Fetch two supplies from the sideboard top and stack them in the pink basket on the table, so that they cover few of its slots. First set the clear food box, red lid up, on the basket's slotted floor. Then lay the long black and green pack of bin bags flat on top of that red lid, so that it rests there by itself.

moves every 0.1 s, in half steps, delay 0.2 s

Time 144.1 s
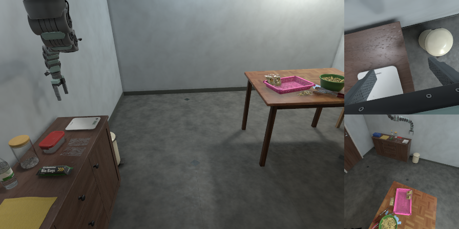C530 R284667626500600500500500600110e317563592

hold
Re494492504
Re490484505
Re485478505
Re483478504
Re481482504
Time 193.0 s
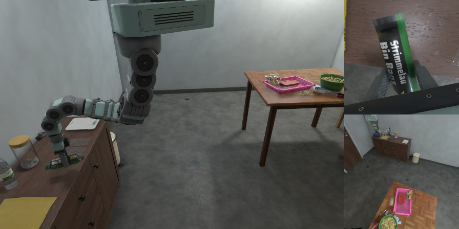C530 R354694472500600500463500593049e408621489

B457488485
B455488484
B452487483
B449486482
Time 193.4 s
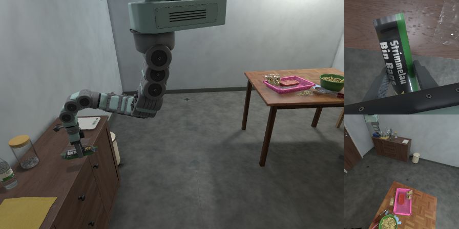C530 R366694489500600500466500594049e419621501

B446486481
B444486480
B442485480
B440484479
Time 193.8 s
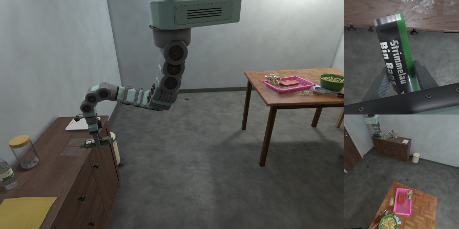C530 R385694512500600500472500596049e438621521

B438483478
B436483477
B434483477
B433483477
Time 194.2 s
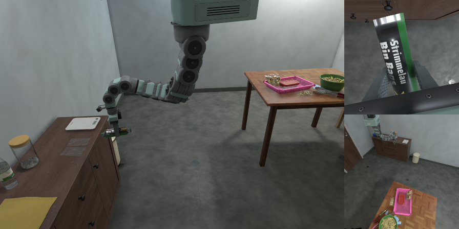C530 R409694537500600500478500598049e462621543

B432482476
B431482475
B429482475
B428481475
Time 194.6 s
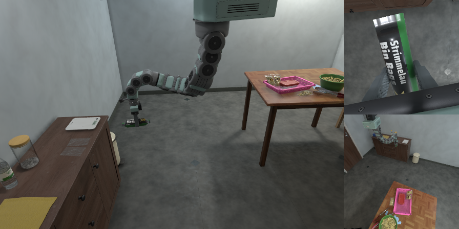C530 R440694567500600500486500599049e499621572

R500498500500498500500 B428481475
B428481475
B427481474
B427481474
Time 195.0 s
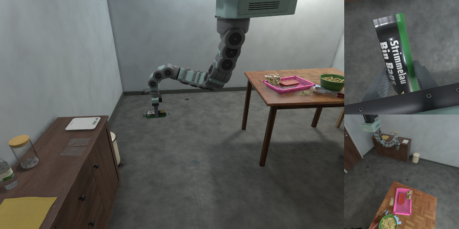C530 R473694593500600500493500600049e531621593

B427481474
B427481475
R500500500 B427482475
B428482475
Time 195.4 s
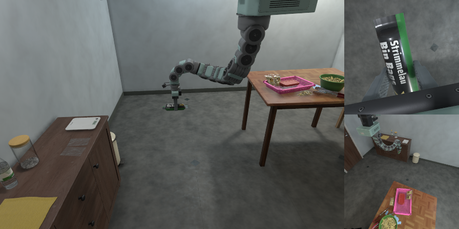C530 R508693617500600500501500600049e566621612

B429482475
B430481475
B431482475
B432482476
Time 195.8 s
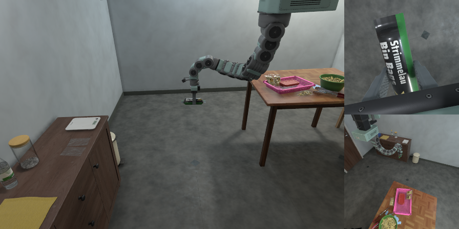C530 R540694635500600500508500600049e593621624

B433483477
B435483477
B436483477
B438484478
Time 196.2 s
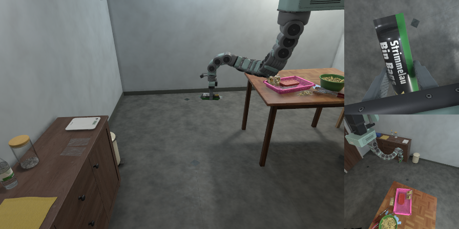C530 R576694652500600500515500599049e628621638

B440484479
B443485480
B445486481
B447490481
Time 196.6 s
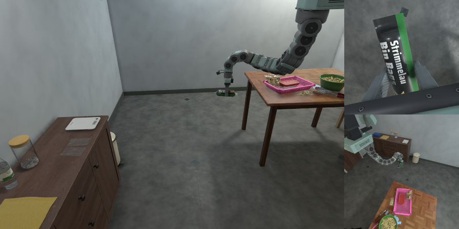C530 R613694667500600500522500597049e668621650

B448492482
B451492483
B454492484
B458492485
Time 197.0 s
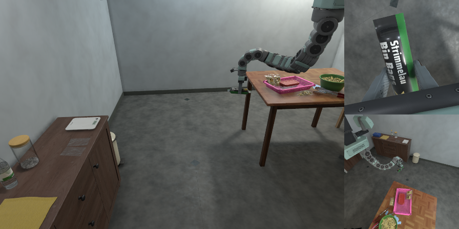C530 R642694674500600500528500596049e695621654

B460492486
B463492488
B467492489
B470492489
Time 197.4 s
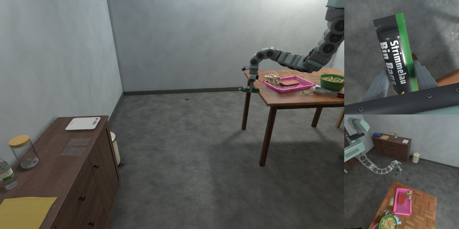C530 R663694679500600500532500595049e712621656

B473493490
B477494492
B480495493
B484496494
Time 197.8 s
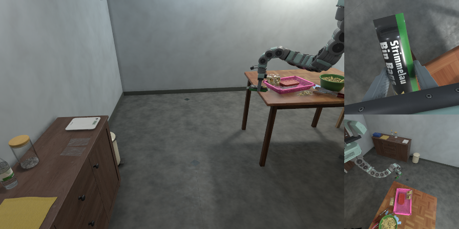C530 R682694683500600500535500594049e731621658

B487497495
B490497497
B494498498
hold
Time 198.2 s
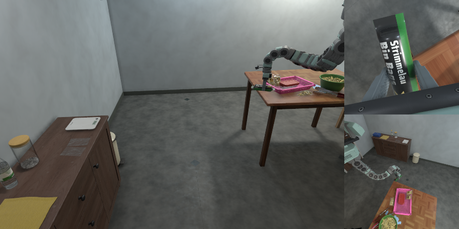C530 R690694684500600500537500593049e737621659

hold
hold
hold
R528496517500494500500
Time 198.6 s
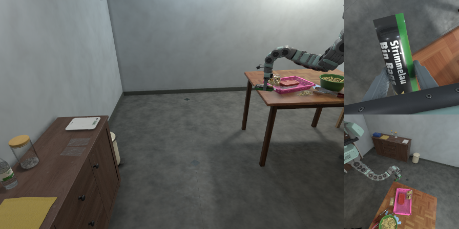C530 R691694685500600500537500593049e739621659

R557494535500486500500
R585494552500482500500e558504516
R592492557500478500500e564500516
R596490561500476500500e560494517
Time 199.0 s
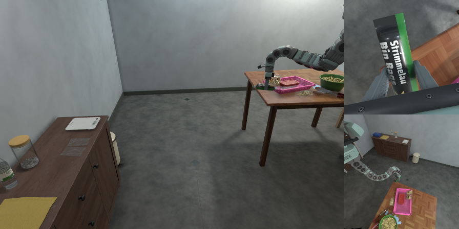C530 R697693688501600500532500595049e743620660

R598492562500478500500e558494516
R598492562500478500500e556490517
R598492562501476498500e550492515
R598490564503476499500
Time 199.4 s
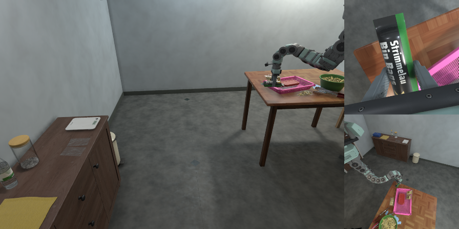C530 R719692702500600499515501599049e759620665

R596490563502478501500
R598492562501478498500
R598490562501476498500
R594490562503476499500e516486525
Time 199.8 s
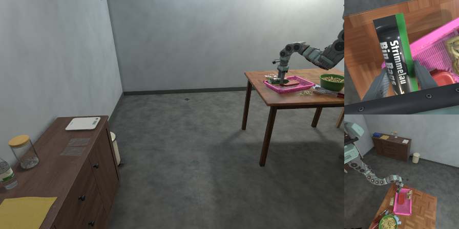C530 R740690715499600499498501600049e767617669

R594492562503478499500e509486531
R591500559503478499500e501484537
R580506555503480499500e496484539
R552528533503488497500e492502527
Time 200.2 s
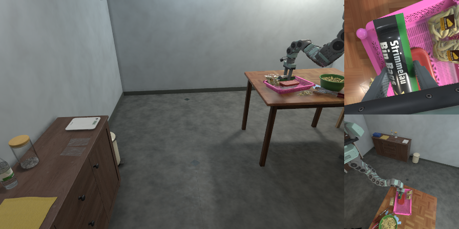C530 R760689728499600499481501598049e769614676

R524542516503494497500
R504540506
R501526503
R499512502
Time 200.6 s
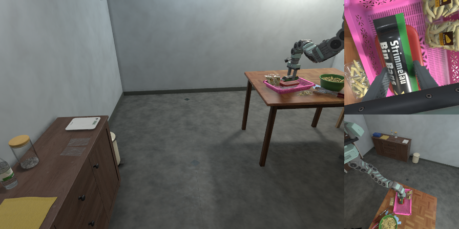C530 R769696734500600500473500596049e767615680

hold
hold
R497504501500500500528
hold
hold
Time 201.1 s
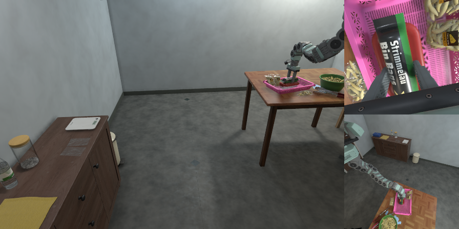C530 R770698734500600500473500596049e767616680

hold
hold
hold
hold
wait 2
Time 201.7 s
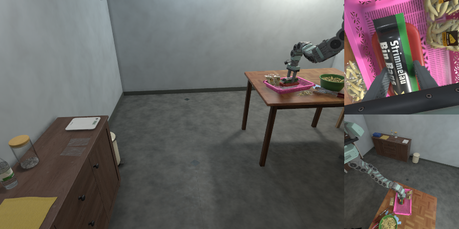C530 R770698734500600500473500596051e767616680

hold
hold
hold
R499482502500500500533
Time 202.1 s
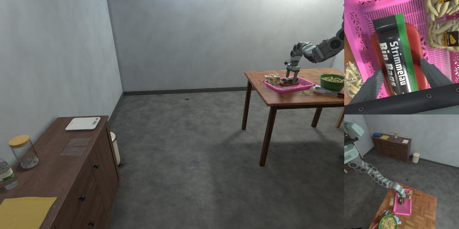C530 R769699734500600500473500596077e766616680

R499454502
R501424498
R501406487
R502402479
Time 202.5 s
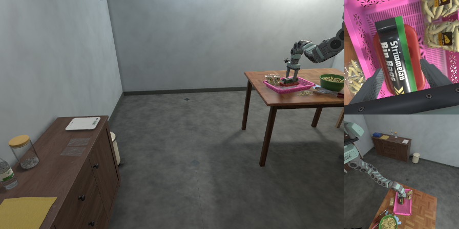C530 R769690734500600500473500596077e769612679

R499412463
R500440461
R501472477
hold
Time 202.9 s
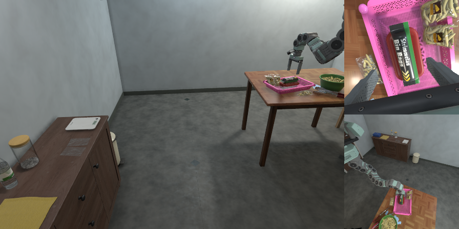C530 R769673729501600501473499596107e775606675

hold
hold
hold
hold
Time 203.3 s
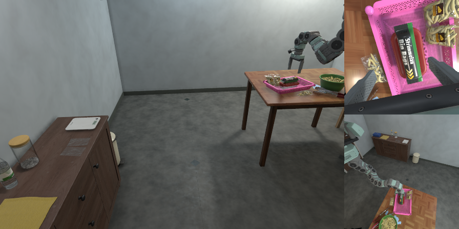C530 R769671727500600500473500596110e778604674

hold
hold
hold
hold
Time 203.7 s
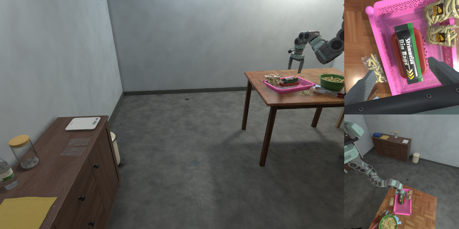C530 R769671727500600500473500596110e777604674

hold
hold
hold
hold
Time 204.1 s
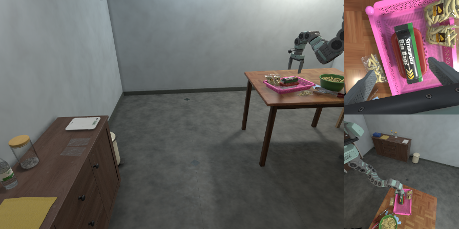C530 R769671727500600500473500596110e777604674

done
